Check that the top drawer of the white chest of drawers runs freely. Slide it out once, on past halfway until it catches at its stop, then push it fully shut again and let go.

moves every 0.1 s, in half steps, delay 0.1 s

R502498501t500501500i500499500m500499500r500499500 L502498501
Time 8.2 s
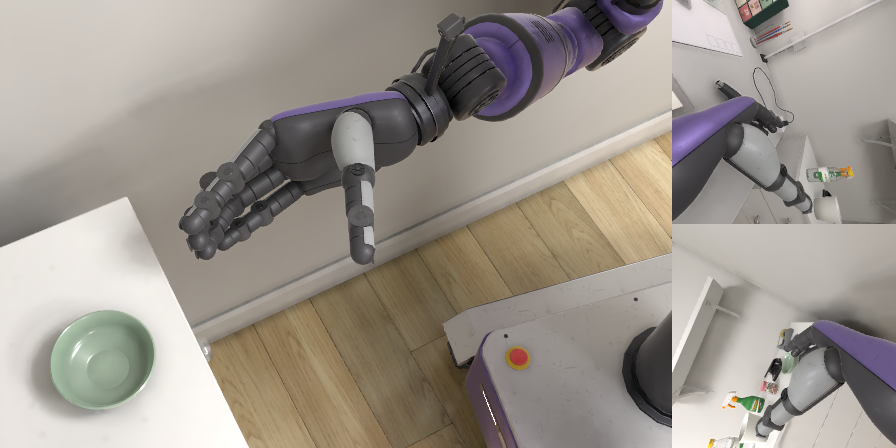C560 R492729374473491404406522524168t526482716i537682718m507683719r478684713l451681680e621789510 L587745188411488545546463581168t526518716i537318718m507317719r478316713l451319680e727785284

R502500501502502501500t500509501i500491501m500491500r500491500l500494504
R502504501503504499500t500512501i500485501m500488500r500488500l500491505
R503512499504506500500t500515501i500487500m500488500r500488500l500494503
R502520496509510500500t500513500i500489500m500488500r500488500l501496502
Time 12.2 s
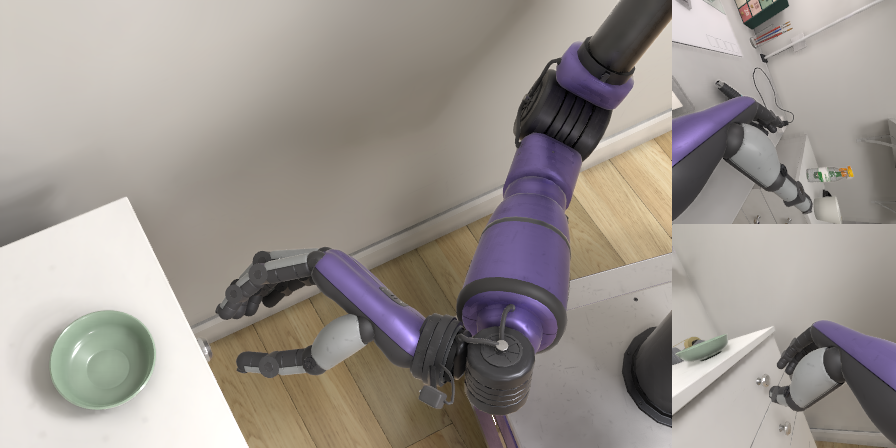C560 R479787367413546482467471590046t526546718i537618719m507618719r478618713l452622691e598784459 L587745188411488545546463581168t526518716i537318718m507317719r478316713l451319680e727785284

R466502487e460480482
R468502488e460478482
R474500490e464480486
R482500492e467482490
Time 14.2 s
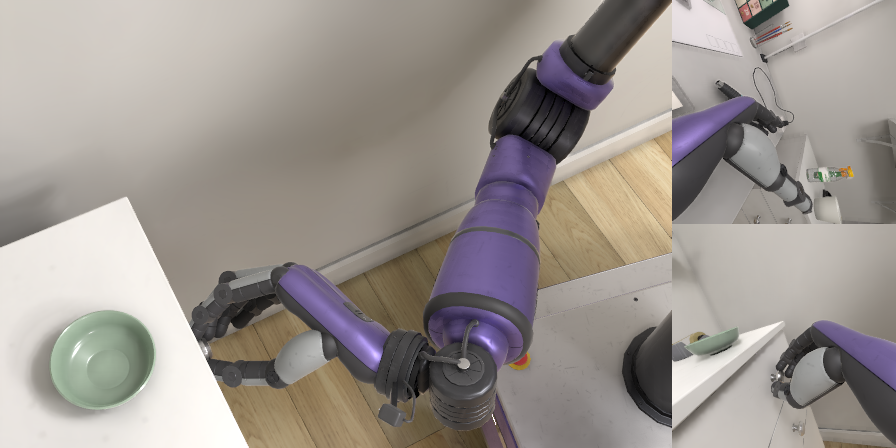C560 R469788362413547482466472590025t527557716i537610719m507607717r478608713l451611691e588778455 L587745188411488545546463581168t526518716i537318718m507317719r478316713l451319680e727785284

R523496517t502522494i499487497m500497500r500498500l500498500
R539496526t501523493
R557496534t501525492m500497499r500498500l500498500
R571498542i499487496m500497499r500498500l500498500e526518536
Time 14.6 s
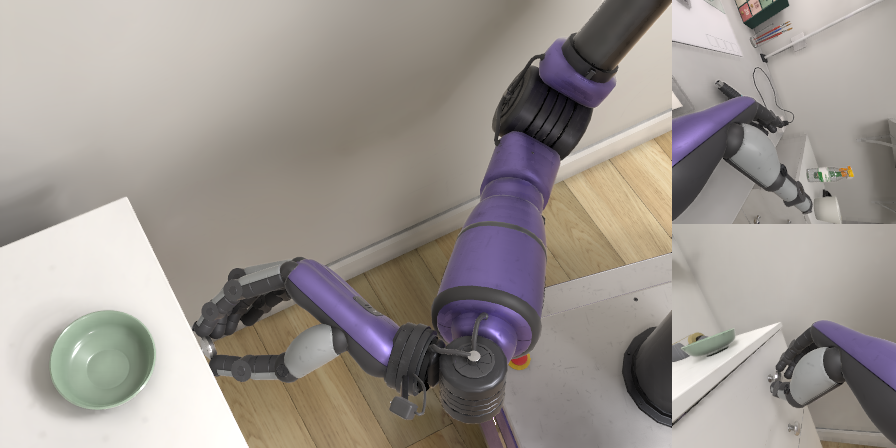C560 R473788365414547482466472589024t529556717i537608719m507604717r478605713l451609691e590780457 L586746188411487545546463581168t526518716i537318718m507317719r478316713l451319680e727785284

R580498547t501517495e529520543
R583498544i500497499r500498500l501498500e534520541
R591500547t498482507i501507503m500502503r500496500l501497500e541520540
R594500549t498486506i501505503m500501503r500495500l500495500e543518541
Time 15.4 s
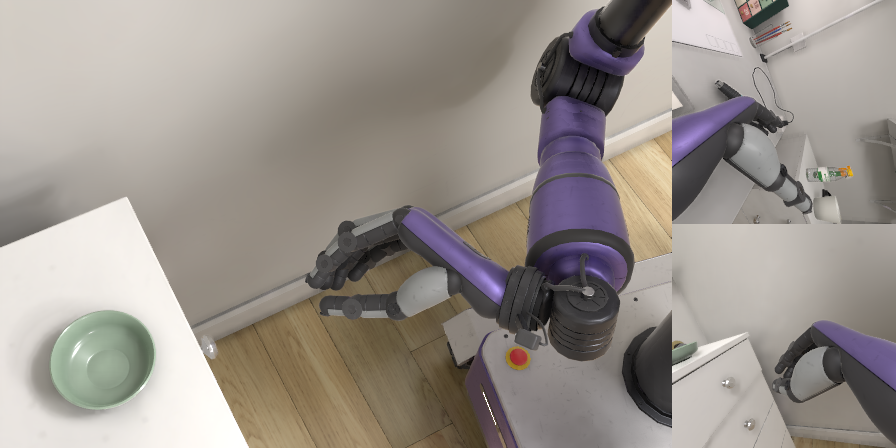C560 R509788385414547481465472589009t526565718i537601720m507599719r478595713l452600691e608789481 L587745188412487545546463581168t526518716i537318718m507317719r478316713l451319680e727785284

Rt500504500i500494500m500495500
Rt500504500i500494500m500495500 L504498502
R502498501500500500500t500502500m500499500 L504498502
R500498500498500499500t500498500i500501500m500504500r500503500l500503500
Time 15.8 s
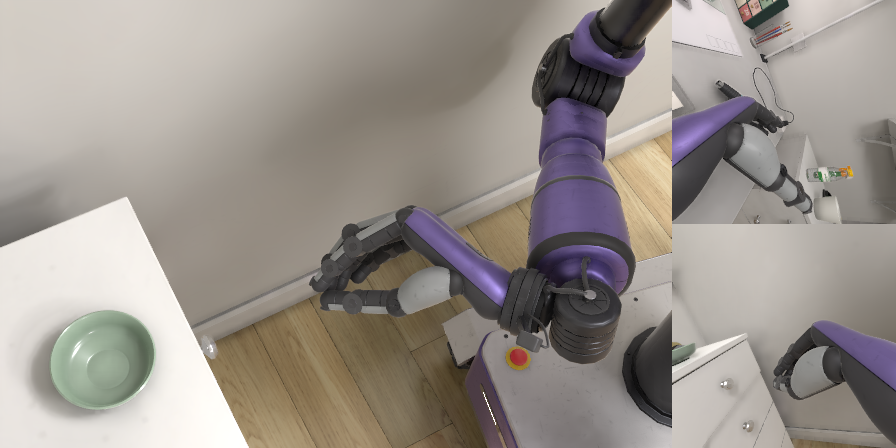C560 R509788385413546482466472590000t527570718i537594720m507593719r478592713l452596691e608789481 L587745188411488545546463581168t526518716i537318718m507317719r478316713l451319680e727785284

R496498498494500499500t500488500i500513500m500513500r499512500l499512501e512504488
R493498497487500499500t500479500i500518501m500519500r500521500l497520501e530508481
R489498495484502497500t500480500i500519500m500518500r501514499l501515500e529506478
R483496495476502496500i500512499m500511500r500513500l502512499
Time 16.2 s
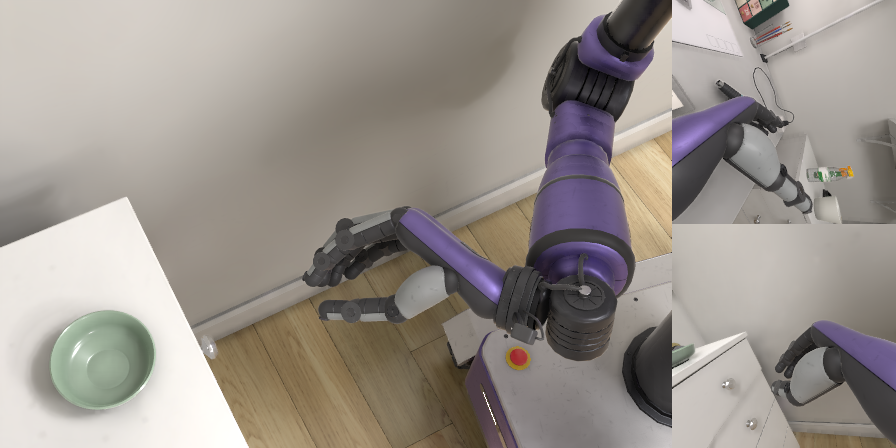C560 R507788384414546479466478591029t527554718i537609720m507610719r478609713l450612692e612790479 L587745188411488545546463581168t526518716i537318718m507317719r478316713l451319680e727785284

R477498492469502495500l502508499 L502498501
R475498491465502495500
R474498490465504495500
R474498490466504493500e496498481
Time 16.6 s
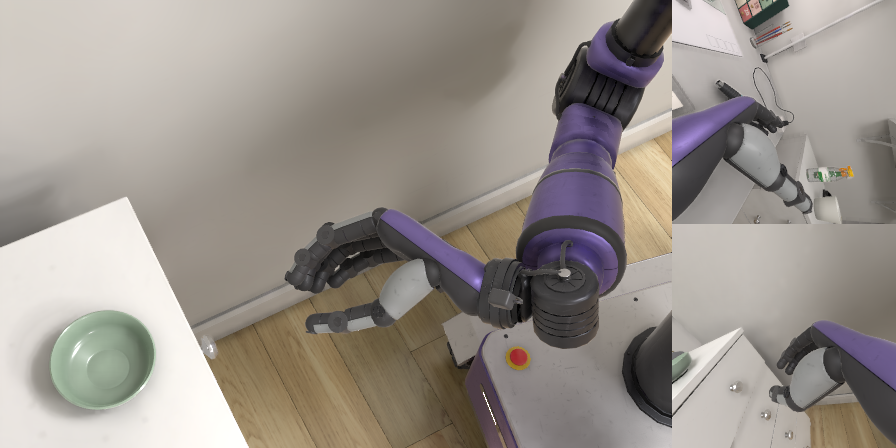C560 R501788381415544469467503594045t527546718i537617719m507617719r478618713l452622691e616791476 L587745188411488545546463581168t526518716i537318718m507317719r478316713l451319680e727785284

R474498489466502493500e492498483
R474498489466502493500e496498485
R474500490466502493500
R474498490466502493500
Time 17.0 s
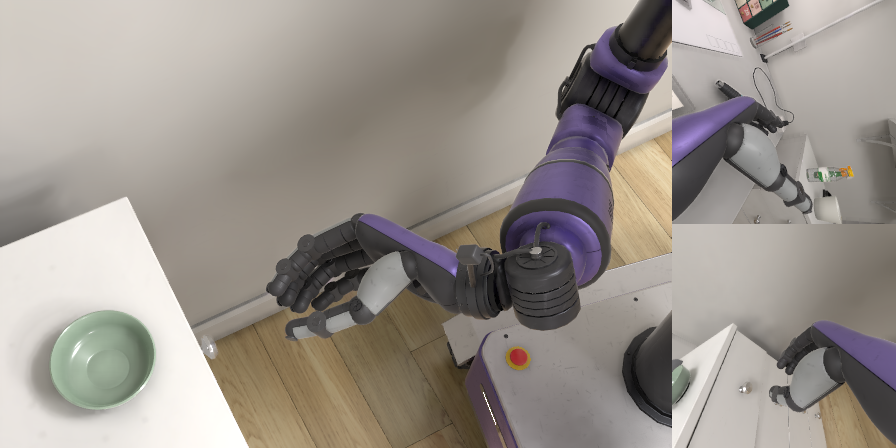C560 R495788378417538460470530591045t527546718i537617719m507617719r478618713l452622691e618791474 L587745188411488545546463581168t526518716i537318718m507317719r478316713l451319680e727785284

R474500490466502493500
R474498489466502493500e495498487
R474500489466502493500e492498488
R474500490466502493500e495498487
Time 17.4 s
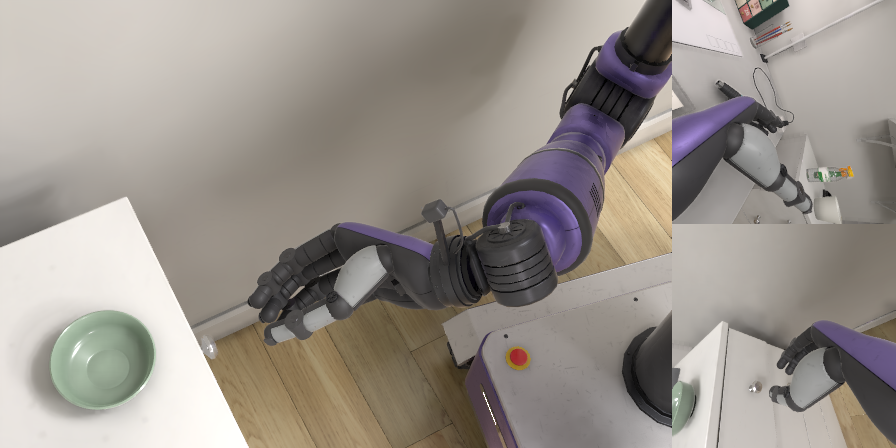C560 R488788375418530452474555579045t527546718i537617719m507617719r478618713l452622691e620791472 L587745188411488545546463581168t526518716i537318718m507317719r478316713l451319680e727785284

R474500489468502494500e495498487
R474498489467502496500e494498489
R474500489466502493500e498500484
R478500490470502493500e506500476
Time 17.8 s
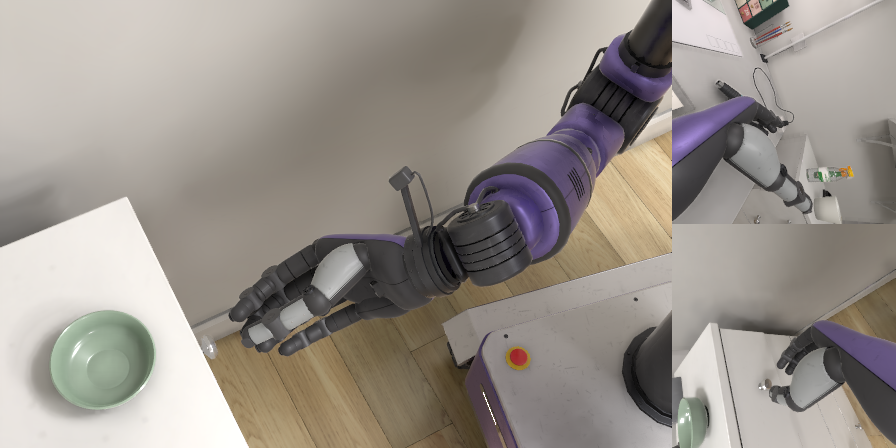C560 R482788371418520447479576561045t527546718i537617719m507617719r478618713l452622691e622791470 L587745188411488545546463581168t526518716i537318718m507317719r478316713l451319680e727785284

R484498493476502496500e513498471
R489498495484502497500e510498472
R495500498490500498500e503498477
R498500499494500499500
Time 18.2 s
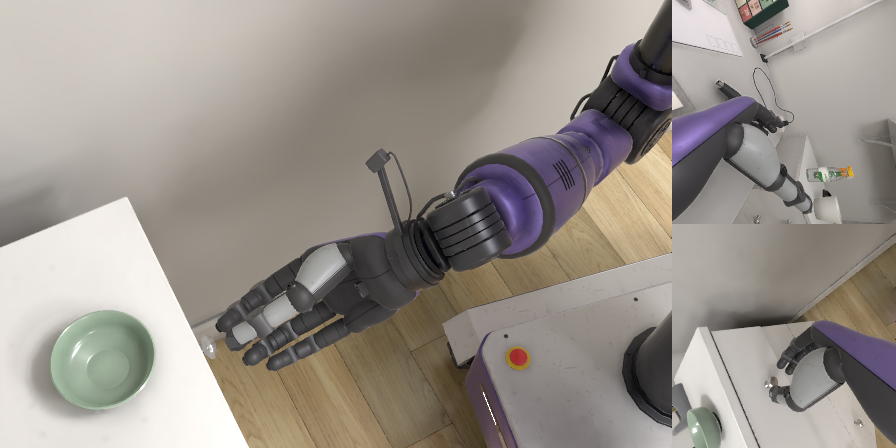C560 R478788369418513444482586547045t527546718i537617719m507617719r478618713l452622691e626792466 L587745188411488545546463581168t526518716i537318718m507317719r478316713l451319680e727785284

hold
hold
hold
R500498500
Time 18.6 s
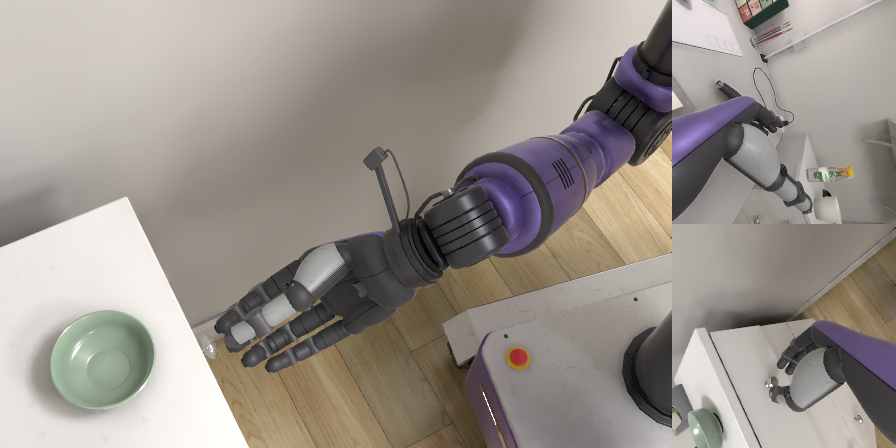C560 R478788369418512444482587546045t527546718i537617719m507617719r478618713l452622691e628792465 L587745188411488545546463581168t526518716i537318718m507317719r478316713l451319680e727785284

R495498498
R490498493
R484496491
R483498490
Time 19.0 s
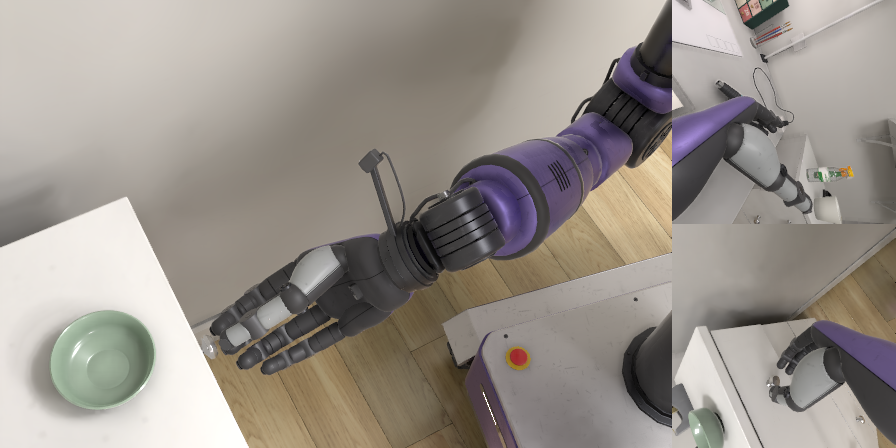C560 R476788368418512444482587546045t527546718i537617719m507617719r478618713l452622691e627791464 L587745188411488545546463581168t526518716i537318718m507317719r478316713l451319680e727785284

R481498489
R481498489e461492485
R483498490
R487498494
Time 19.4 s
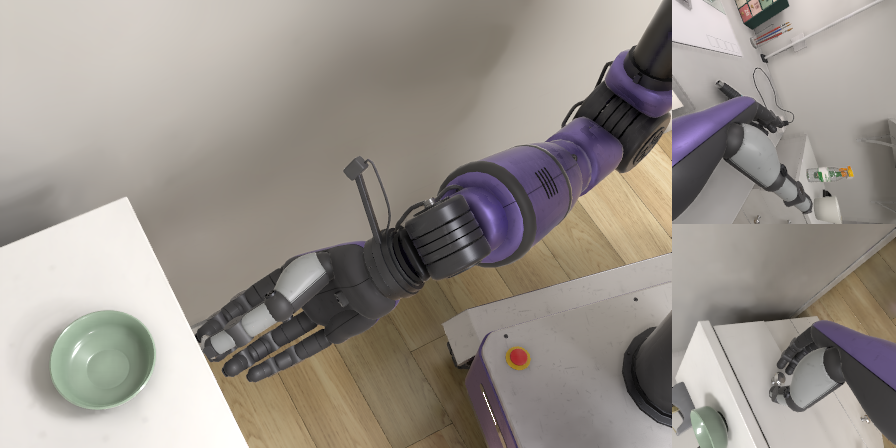C560 R471788365418512445482587546045t527546718i537617719m507617719r478618713l452622691e623791461 L587745188411488545546463581168t526518716i537318718m507317719r478316713l451319680e727785284

R493498497
R496498498
R498498499
Rt500505500i500497500m500496500r500495500l500496500
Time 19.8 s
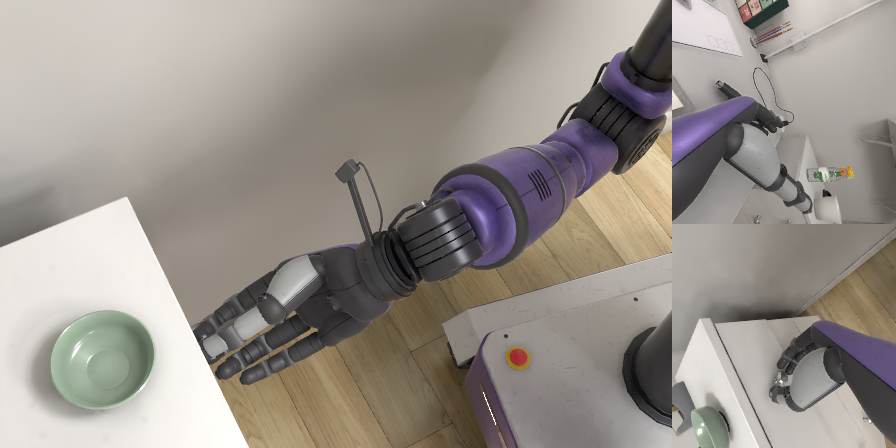C560 R469788365418512444482587546045t526546718i537617719m507617719r478618713l452622691e621790460 L587745188411488545546463581168t526518716i537318718m507317719r478316713l451319680e727785284

Rt500513500i500489500m500488500r500487500l500488500
Rt500513500i500489500m500488500r500487500l500488500
Rt500506500i500493500m500499500r500496500l500494500
Rt501504498i500500499m500501499r501500500l500498500 L502498501
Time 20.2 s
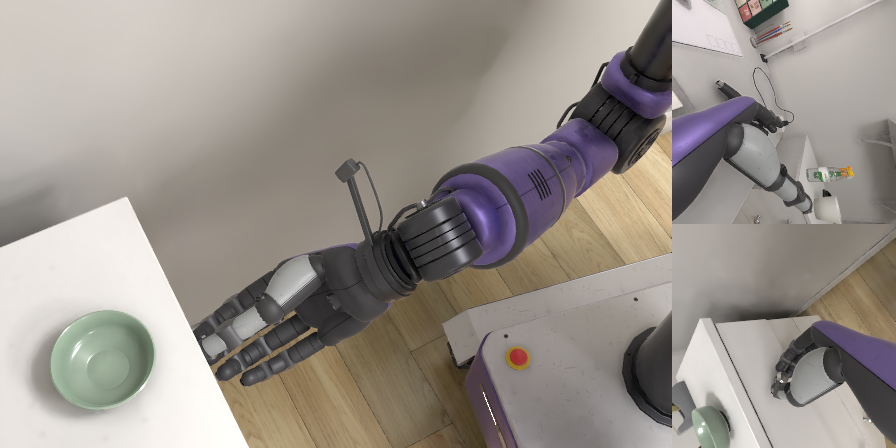C560 R469788365418512444482587546027t526555718i537608720m507608720r478605713l452610691e621790460 L587745188411488545546463581168t526518716i537318718m507317719r478316713l451319680e727785284

Rt502514495i499496498m500498498
Rt503523492i499491496m500494497
Rt502519494i499491497m500495498
Rt502520494i499490497
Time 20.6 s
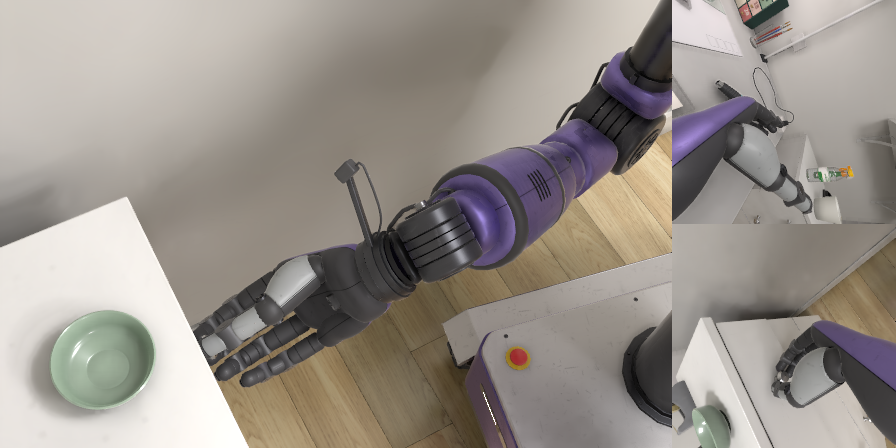C560 R469788364418512444482587546024t526558716i537608718m507608718r479607713l452609691e620790460 L587745188411488545546463581168t526518716i537318718m507317719r478316713l451319680e727785284

R505500504
R508500506t502521494i500489497m500494498r499498500l500499500
R512502508i500488497
R517502510
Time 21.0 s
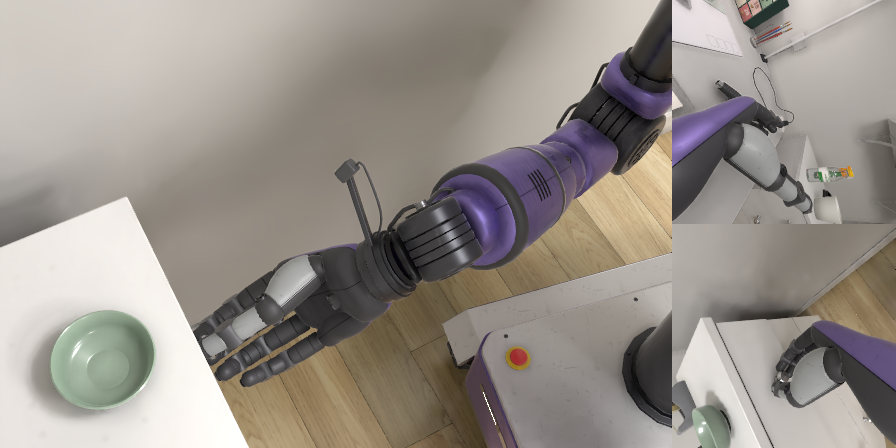C560 R469788364418512444482587546024t526558717i537608719m507608719r478606713l452609691e620790460 L587745188411488545546463581168t526518716i537318718m507317719r478316713l451319680e727785284

R524502515t502523493i499487496m501493498r500499500l500499500
R531500518
R540500522e514504517
R545500527t502524492i499487496m500492497r500499500l500498500e518506523
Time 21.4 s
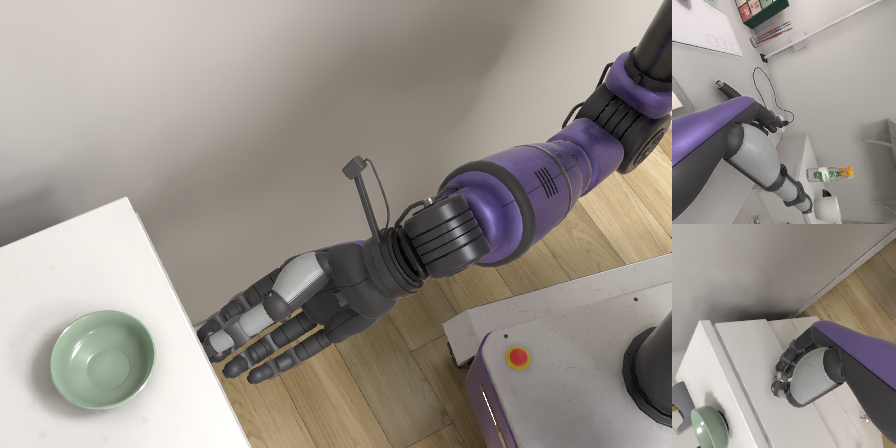C560 R472788366418512444482587546024t526558717i537608719m507608719r478604713l452608691e623790460 L587745188411488545546463581168t526518716i537318718m507317719r478316713l451319680e727785284

R554502531e530506526
R563502535e539508530
R577502543e554508537
R588502548e565508542
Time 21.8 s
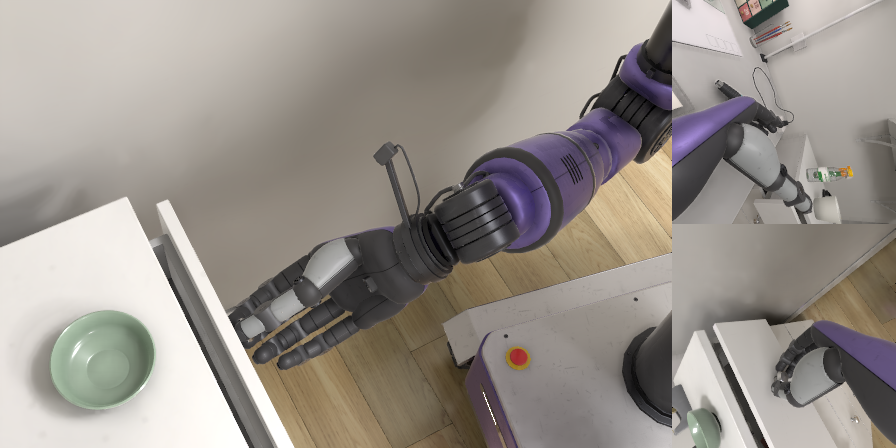C560 R483788372418513444482587546024t526558717i537608719m507607719r478603713l452606691e631792467 L587745188412487545546463581168t526518716i537318718m507317719r478316713l451319680e727785284

R595502553e574504546
R596502554e580500547
R596502554e583496546
R596502554e585492545
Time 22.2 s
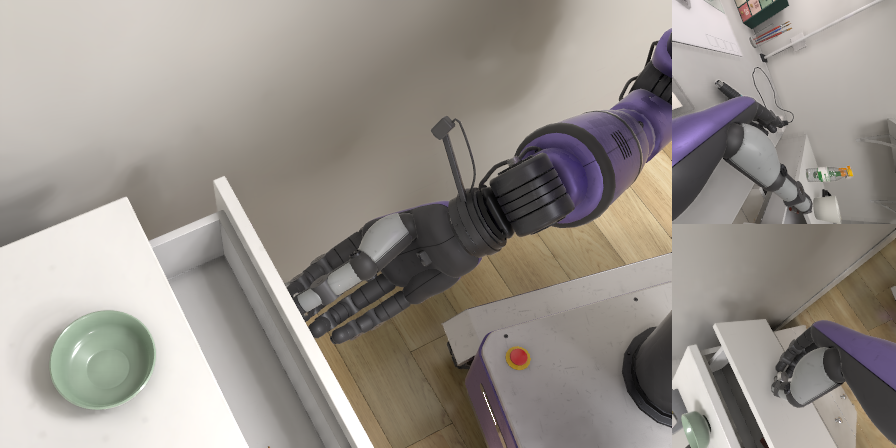C560 R502788382418513444482587546024t526558717i537608719m507607719r478603713l452606691e648793477 L587745188412487545546463581168t526518716i537318718m507317719r478316713l451319680e727785284

R598502555e590486544
R596502554
R593502552
R588502548e588472533
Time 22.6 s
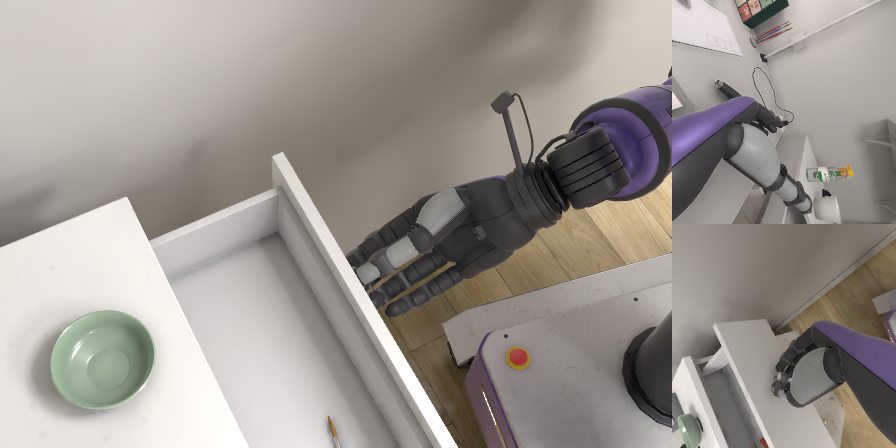C560 R521788393418513444482587546024t526558717i537608719m507607719r478603713l452606691e669790488 L587745188412487545546463581168t526518716i537318718m507317719r478316713l451319680e727785284

R577502543e581470525
R566502538e565472520
R554502531500502500500e549478513
R543502526e534484507
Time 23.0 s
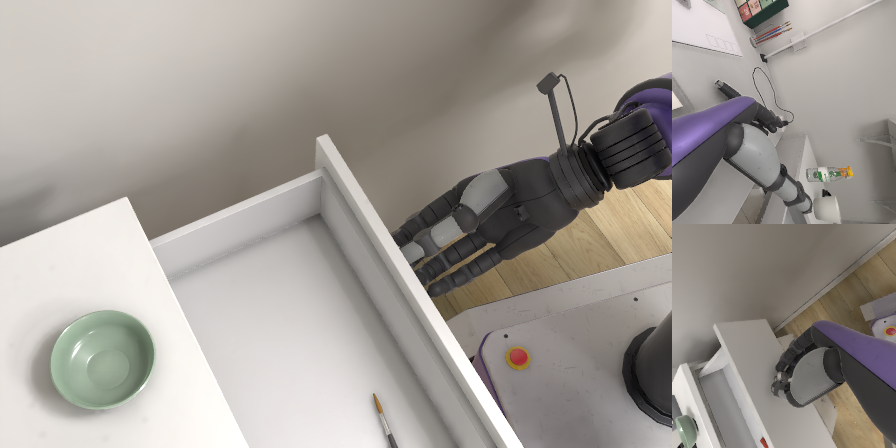C560 R535788400418513444482587546024t526558717i537608719m507607719r478603713l452606691e688783496 L587745188412487545546463581168t526518716i537318718m507317719r478316713l451319680e727785284

R534502522e525488502 L502498501
R529502517
R528502517
R526502516
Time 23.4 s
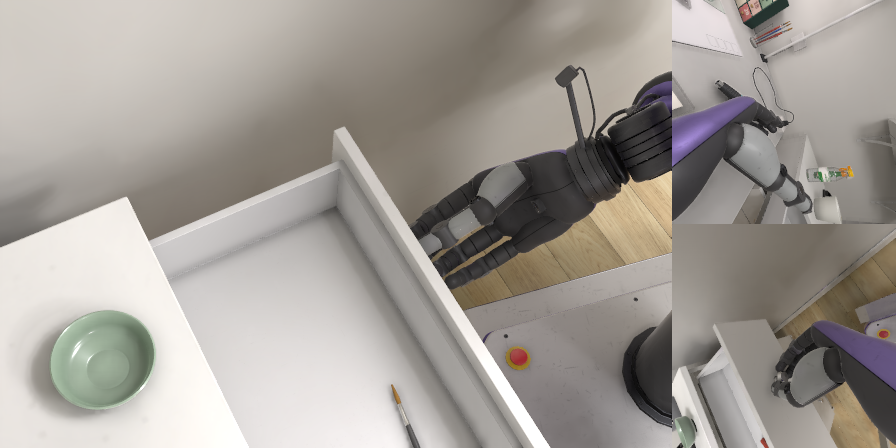C560 R540788403418513444482587546024t526558717i537608719m507607719r478603713l452606691e696779499 L587745188411488545546463581168t526518716i537318718m507317719r478316713l451319680e727785284

R524502515e510494498
R522502514e509496495
hold
hold
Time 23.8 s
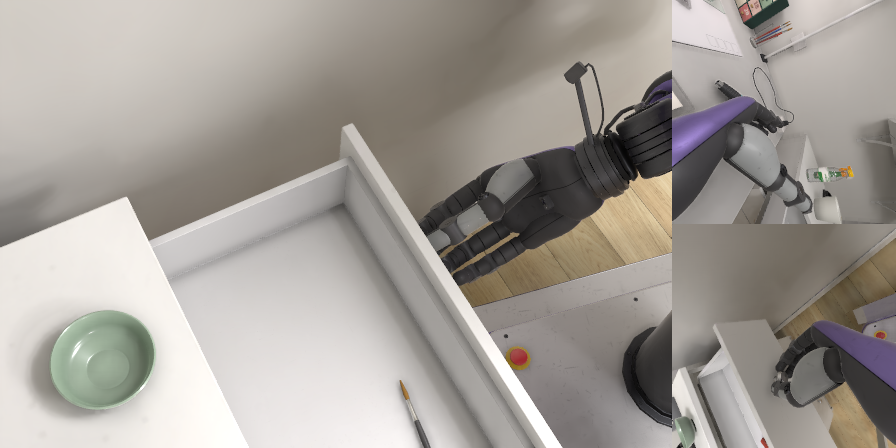C560 R543788404418512444482587546024t526558717i537608719m507607719r478603713l452606691e701776500 L586746188411488545546463581168t526518716i537318718m507317719r478316713l451319680e727785284

hold
hold
R506500505
R498498499
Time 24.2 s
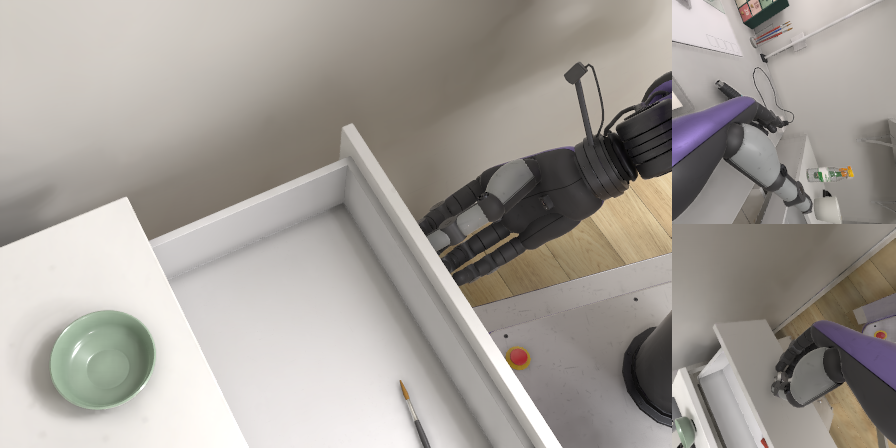C560 R543788404418512444482587546024t526558717i537607719m507607719r478603713l452606691e701776500 L586745188411488545546463581168t526518716i537318718m507317719r478316713l451319680e727785284

R484498493
R464498482e443534461
R441500470e419544446
R427500463e407548433
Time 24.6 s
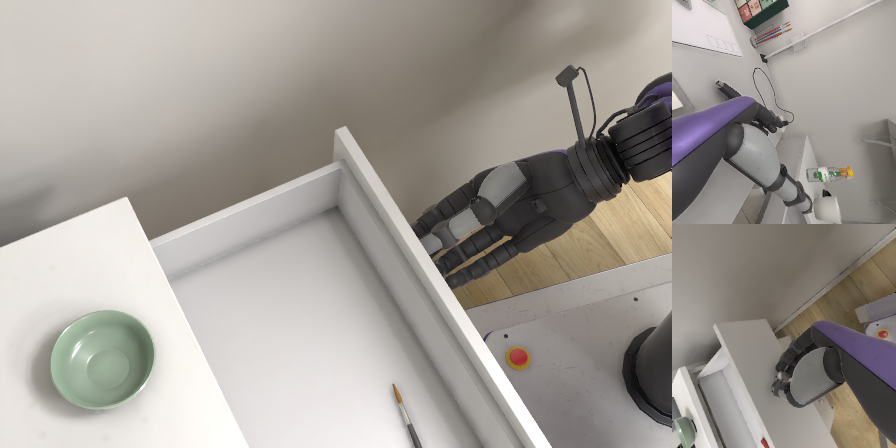C560 R539788402418513444482587546023t526558717i537608719m506607719r478603713l452606691e698778497 L587745189411488545546463581168t526518716i537318718m507317719r478316713l451319680e727785284

R422498459e400548429
R420498458e382548445
R418498457e363544463
R418498457e369536459
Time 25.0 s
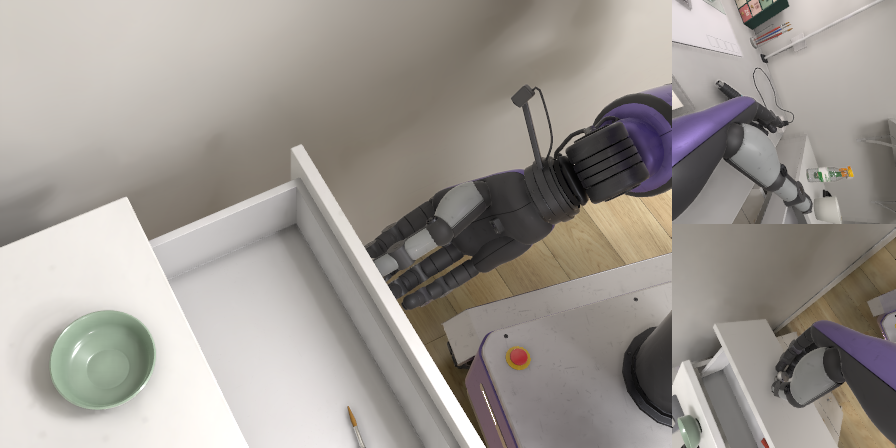C560 R523788393418512445482587546023t526558717i537607719m506607718r478603713l452606691e681787487 L587745188411488545546463581168t526518716i537318718m507317719r478316713l451319680e727785284

R418498457e377528456
R417498456e376522458
R415498455e375514462
R409498453e377508456
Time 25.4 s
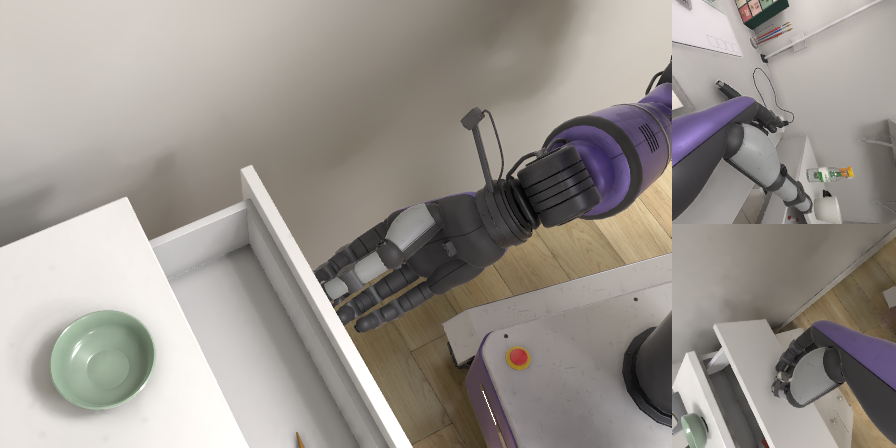C560 R505788384417512445482587546023t526558717i537607719m506607718r478603713l452606691e659792480 L587745188411488545546463581168t526518716i537318718m507317719r478316713l451319680e727785284

R406500451e381502447
R406498451e389498444
R411498454e397492446
R423498461e410488451
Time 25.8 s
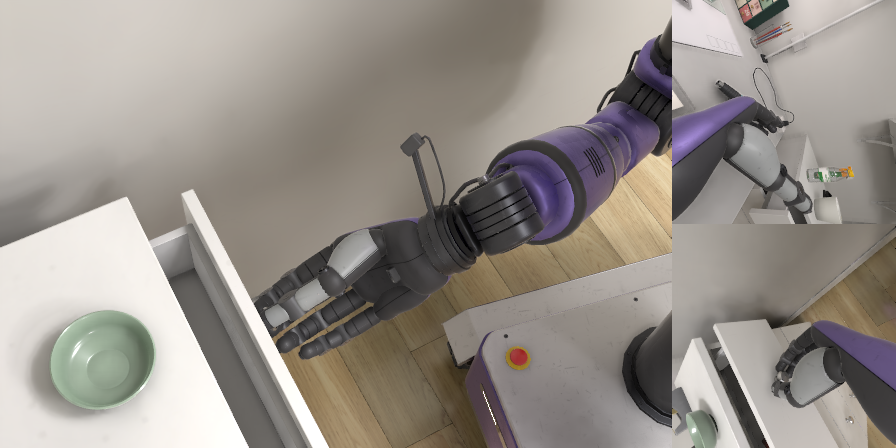C560 R486788374417512445482587546023t526558717i537607719m506607718r478603713l452606691e638793471 L587745188411488544546463581168t526518716i537318718m507317719r478316713l451319680e727785284

R436498467e425486458
R448498475e437488465
R459498479e447488472
R468498484e456490476
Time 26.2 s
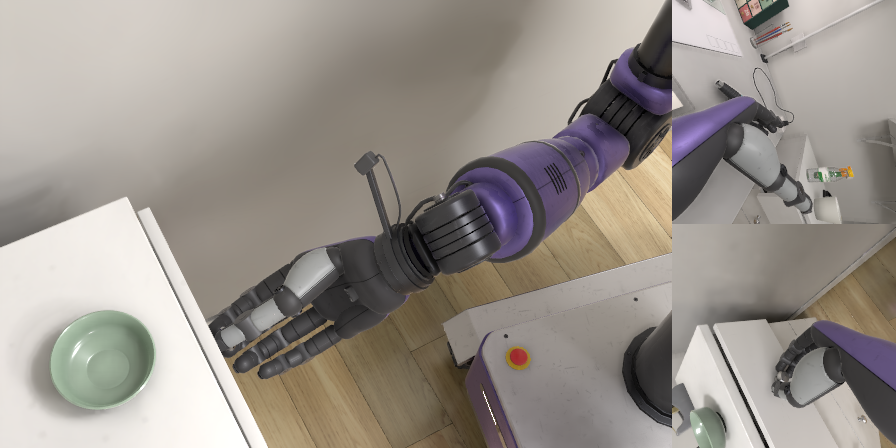C560 R474788367418512445482587546023t526558717i537607719m506607718r478603713l452606691e625791463 L587745188411488545546463581168t526518716i537318718m507317719r478316713l451319680e727785284

R473498486e460490478
R474500489
R478500490
R482498492
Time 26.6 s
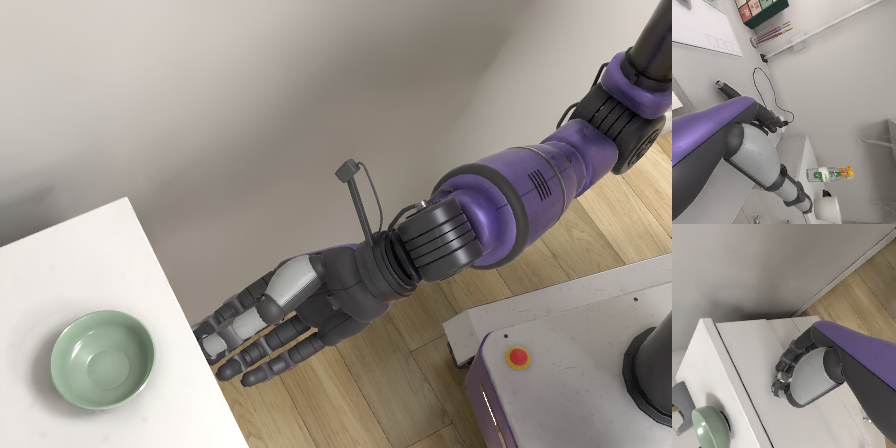C560 R468788364418512444482587546023t526558717i537607719m506607719r478603713l452606691e620790460 L587745188411488545546463581168t526518716i537318718m507317719r478316713l451319680e727785284

R487498494
R489500495
R487500494t502519494i499490497m501494498
Rt501507498i500496499m500498499
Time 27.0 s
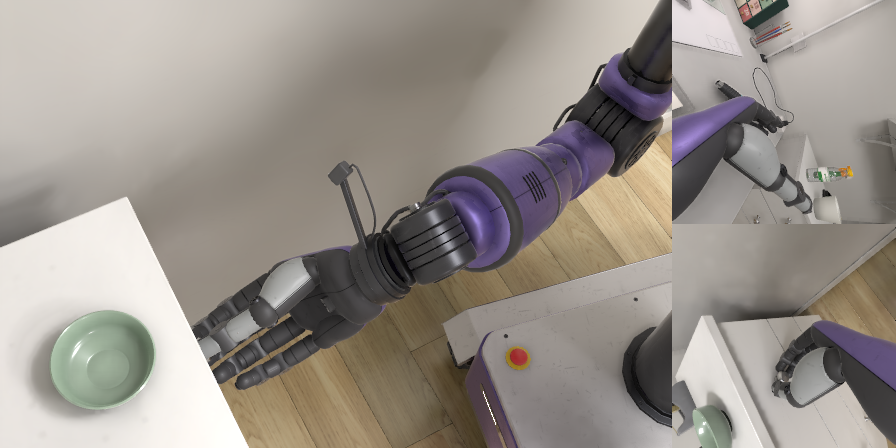C560 R467788363418513444482587546023t526558717i537607719m506607719r478603713l452606691e619789458 L587745189411488545546463581168t526518716i537318718m507317719r478316713l451319680e727785284

R489500495t500499500i500501500m500501500r500501500l500501500
R493498497t500498500i500502500m500502500r500502500l500502500
R496498498t500497500i500503500m500503500r500504500l500504500
R498500499t501495501i500504500m500504500r500505500l500505500
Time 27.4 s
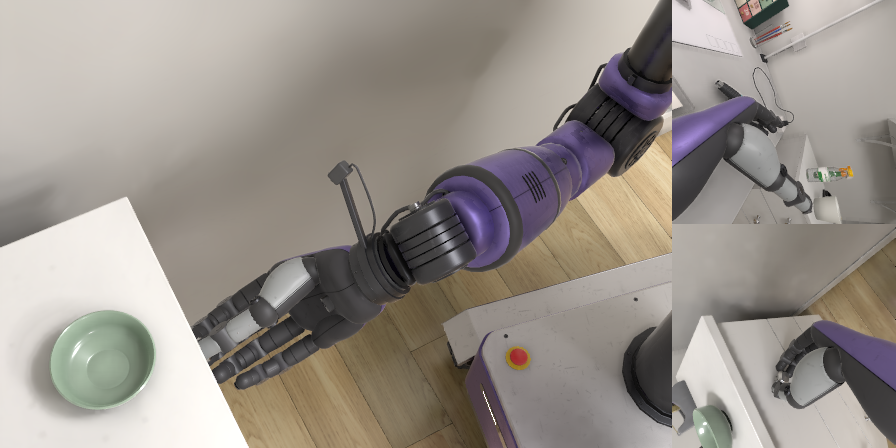C560 R467788364418512444482587546027t525557716i537609719m506609719r478605713l452608691e619789458 L587745188411488545546463581168t526518716i537318718m507317719r478316713l451319680e727785284

R502500501t501486501i500511500m500512500r500513500l501514500
R507498503t501479501i500513500m500514500r501513499l501516500
R513496506t501479501m501510501r500514500l500515500
R524496511t501491501r500509500l499508500e497500507
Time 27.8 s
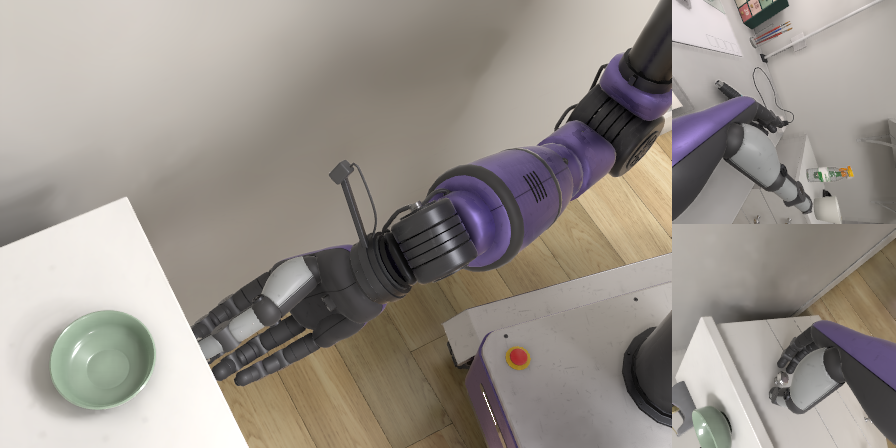C560 R467788364418513444482587546057t526539717i537622719m506623719r478619712l453624691e620790459 L587745188411488545546463581168t526518716i537318718m507317719r478316713l451319680e727785284

R533496515t500501500e506504516
R542492523t500505500i500501500e515506520
R553488528t500504500e524508526
R557484530e525506527
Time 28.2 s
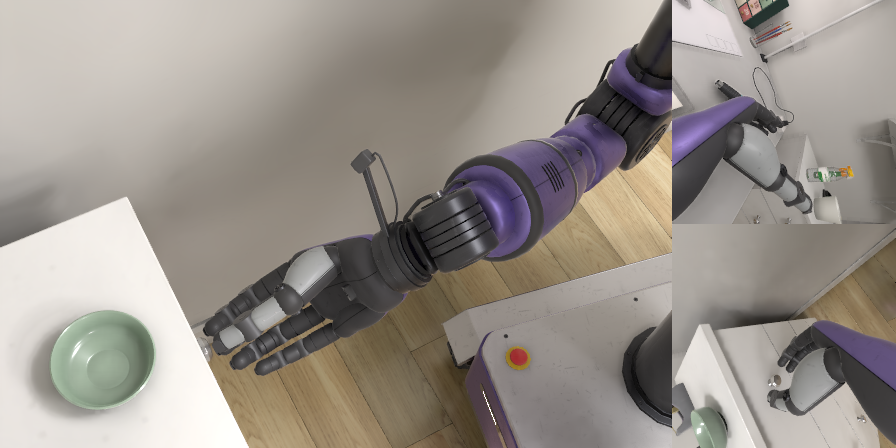C560 R475787368418513444483587546062t527537717i537625719m507625719r478626713l452629691e624791463 L587745188411487545546463581168t526518716i537318718m507317719r478316713l451319680e727785284

R553482528e522504525
R542480523e513504519
R536484518e507502514
R526486511
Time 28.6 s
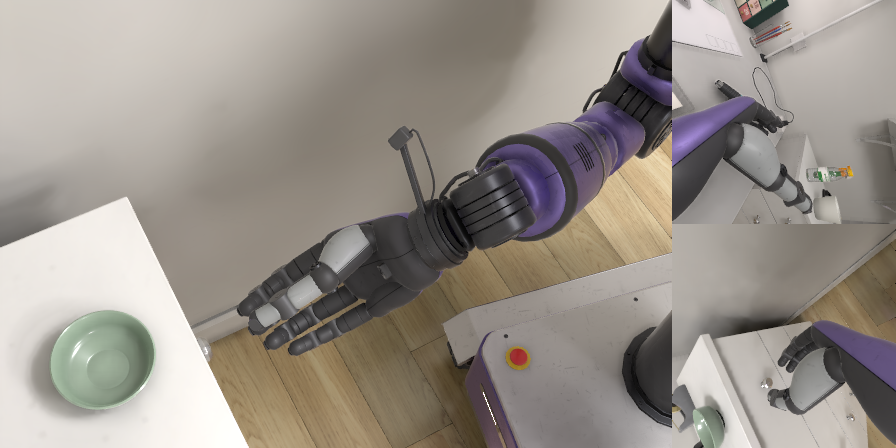C560 R486783374418514444483587546061t527538718i537625719m507625719r478626713l452629691e631792469 L587745188412487545546463581168t526518716i537318718m507317719r478316713l451319680e727785284

R516490507 L502498501
hold
R504498502
R502498501
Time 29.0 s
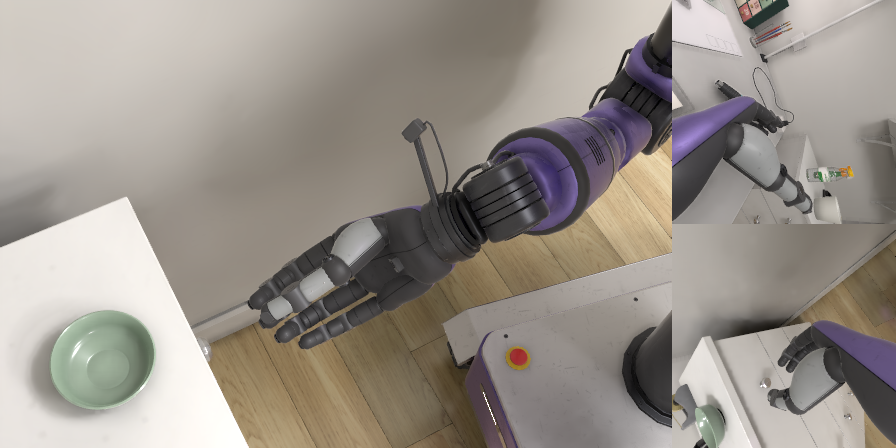C560 R489782375418513444483587546061t527538718i537625719m507625719r478626713l452629691e634793471 L586745188411488545546463581168t526518716i537318718m507317719r478316713l451319680e727785284

R502498501
hold
hold
hold
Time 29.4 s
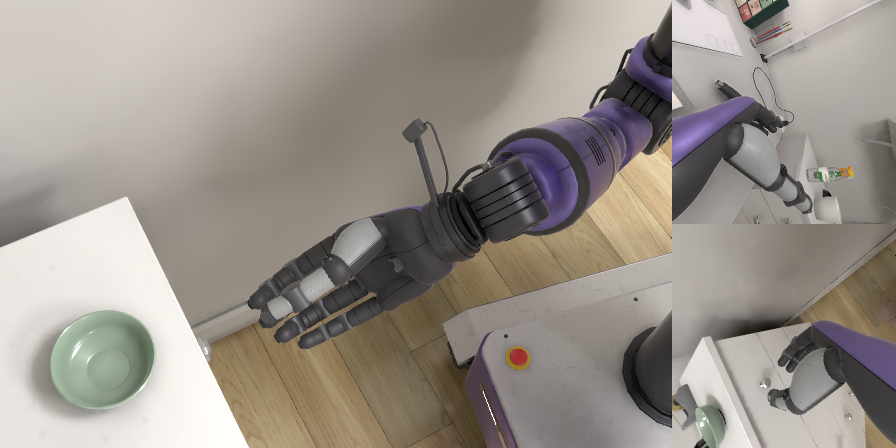C560 R489782376418513444483587546061t527538718i537625719m507625719r478626713l452629691e634793471 L586745188411488545546463581168t526518716i537318718m507317719r478316713l451319680e727785284

hold
hold
hold
hold
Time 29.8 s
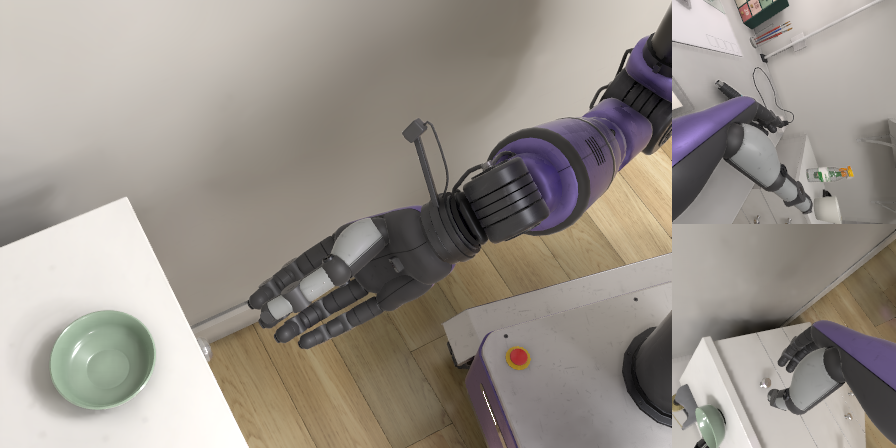C560 R489782376418513444482587546061t527538718i537625719m507625719r478626713l452629691e634793471 L586745188411488545546463581168t526518716i537318718m507317719r478316713l451319680e727785284

hold
hold
hold
hold
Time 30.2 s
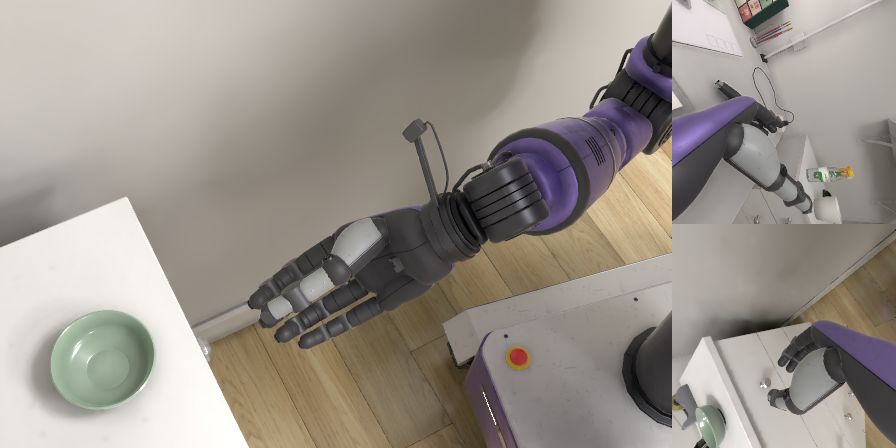C560 R489782376418513444482587546061t527538718i537625719m507625719r478626713l452629691e634793471 L586745188411488545546463581168t526518716i537318718m507317719r478316713l451319680e727785284

hold
hold
hold
hold
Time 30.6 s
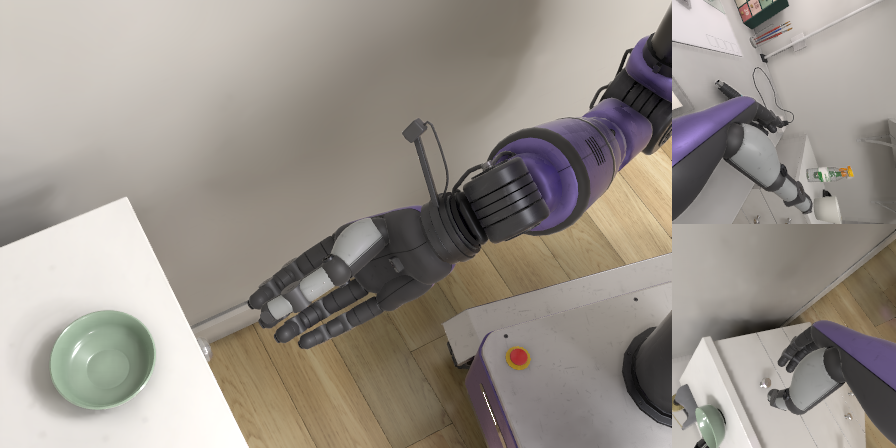C560 R489782376418513444482587546061t527538718i537625719m507625719r478626713l452629691e634793471 L586745188411488545546463581168t526518716i537318718m507317719r478316713l451319680e727785284

done
